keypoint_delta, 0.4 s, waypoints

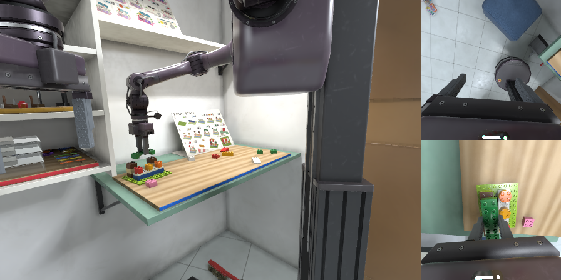R -292 188 846, 0 100 0, 80 -1 -60, 30. L -205 49 251, 0 100 0, 19 0 98, 110. Base. Camera 308, -1 17 98, 100 4 0

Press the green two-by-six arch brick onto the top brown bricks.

R491508500523499482473500517 L500500500 B500500500
